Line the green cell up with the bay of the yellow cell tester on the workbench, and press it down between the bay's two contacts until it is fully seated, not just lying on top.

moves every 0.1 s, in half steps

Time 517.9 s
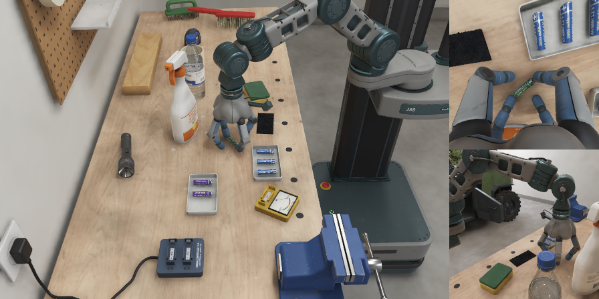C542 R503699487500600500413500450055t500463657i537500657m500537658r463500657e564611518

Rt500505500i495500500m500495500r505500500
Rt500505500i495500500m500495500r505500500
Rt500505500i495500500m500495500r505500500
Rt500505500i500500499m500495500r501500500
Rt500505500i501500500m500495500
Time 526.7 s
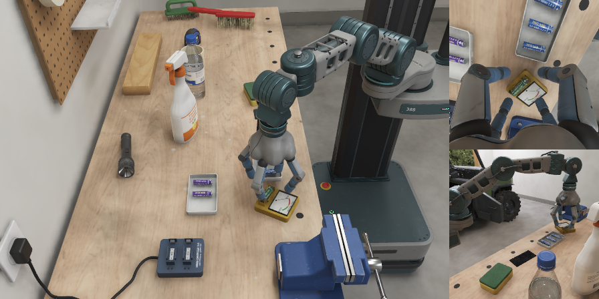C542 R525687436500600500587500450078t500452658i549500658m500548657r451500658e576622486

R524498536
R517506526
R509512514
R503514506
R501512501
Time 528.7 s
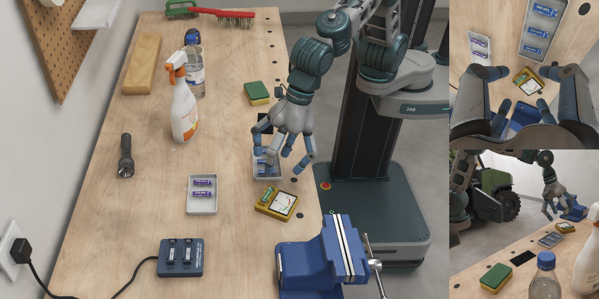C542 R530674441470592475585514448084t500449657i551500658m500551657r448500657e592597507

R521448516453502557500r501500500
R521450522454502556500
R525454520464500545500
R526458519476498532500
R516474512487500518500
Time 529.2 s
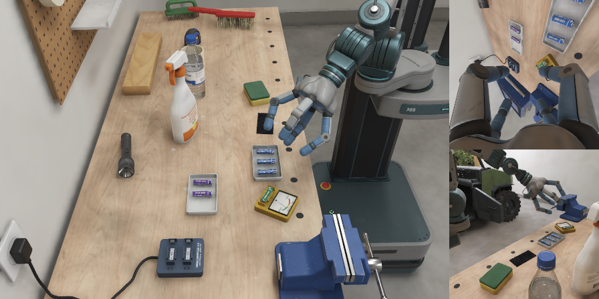C542 R535661446438560449576529441084t500449657i551500658m500551657r448500657e610589530

R506490505
hold
hold
hold
hold
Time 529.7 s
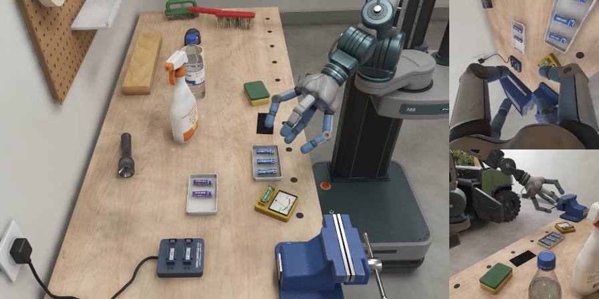C542 R535660446437559449575529441084t500449657i551500658m500551657r448500657e611589532

hold
hold
hold
hold
hold
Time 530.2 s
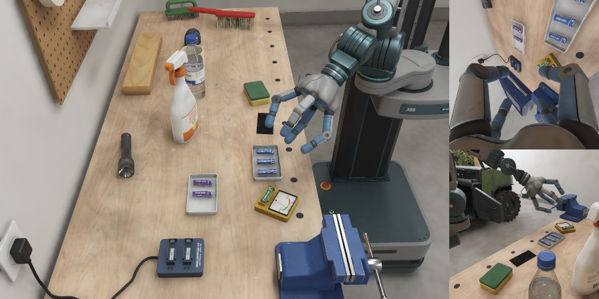C542 R535660446437559449575529441084t500449657i551500658m500551657r448500657e611589532

done
